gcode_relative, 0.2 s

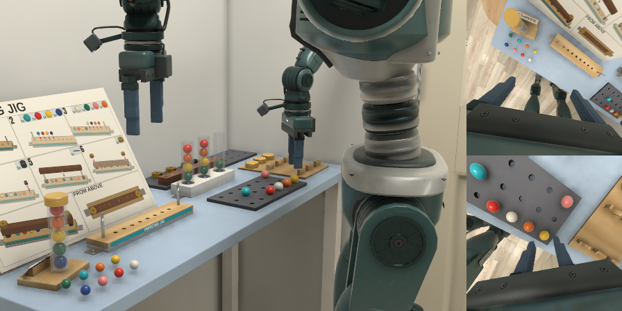R 190 -401 65, 0 0 -100, 39 -92 0, 35. L 399 122 250, 0 0 -100, 0 -100 0, 110. Base. Camera 48 1101 431, 19 -95 -23, -98 -20 0

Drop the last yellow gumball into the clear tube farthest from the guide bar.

T1 G91 G1 X-0.3 Y-0.1 Z-4.9
